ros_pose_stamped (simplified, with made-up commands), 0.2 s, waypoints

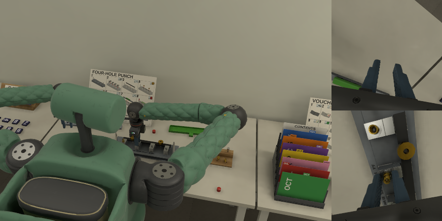R 664 32 79, 0 -1 -100, 100 0 0, 20. L 603 393 172, 0 -1 -100, -34 94 -1, 26. Base. Camera -670 -395 1296, 79 16 -59, 21 -98 2
right_pose: {position: {x: 0.6639, y: 0.0323, z: 0.0788}, orientation: {x: 0.707, y: 0.707, z: -0.006, w: 0.004}}
right_gripper: {position: 0.0197}
left_pose: {position: {x: 0.6029, y: 0.3934, z: 0.1717}, orientation: {x: -0.173, y: 0.985, z: -0.003, w: 0.001}}
left_gripper: {position: 0.0255}
base: {forward: 0.0000, left: 0.0000, turn_left: 0.000}

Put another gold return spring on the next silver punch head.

right_pose: {position: {x: 0.6648, y: 0.0283, z: 0.0948}, orientation: {x: 0.707, y: 0.707, z: -0.007, w: 0.004}}
left_pose: {position: {x: 0.6029, y: 0.3933, z: 0.1718}, orientation: {x: -0.173, y: 0.985, z: -0.003, w: 0.001}}
